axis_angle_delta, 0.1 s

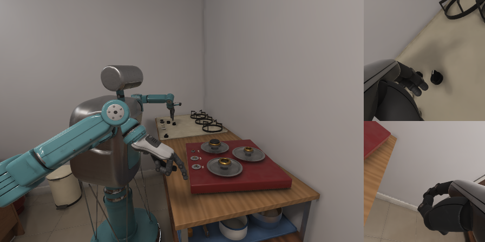R 402 -440 233, 0 0 -100, 99 -17 0, 0, tips 32 78 95, 29 110 121, 5 40 64. L 294 632 111, 0 0 -100, 17 -99 0, 65, tips 15 -7 125, 21 -87 126, 4 -87 125. Base. Camera 500 -856 529, -8 95 -29, 100 7 -5

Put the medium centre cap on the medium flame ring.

right position: 0.0 0.0 0.0; thumb: 0.0 0.0 0.0; index: 0.0 0.0 0.0; middle: 0.0 0.0 0.0
left position: -2.9 4.6 -0.7; rotation: 0.00 0.00 1.00 8.0; gripper: 6.5; thumb: 0.0 0.0 0.0; index: 0.0 0.0 0.0; middle: 0.0 -0.1 0.0
base: 0.0 0.0 0.0
